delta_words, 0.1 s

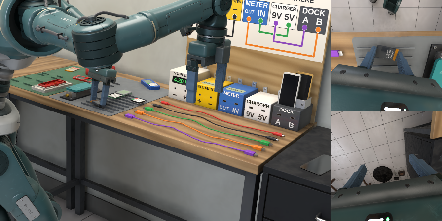R 114 331 1124, -1 100 0, 59 1 80, 110. L -208 564 1734, -11 99 -13, -66 3 75, 51. Base. Camera 594, 2 32 95, 100 -6 0

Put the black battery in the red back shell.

R right 0 L right 1 away 1 tipaway 3 cw 5 tipright 3 close 3
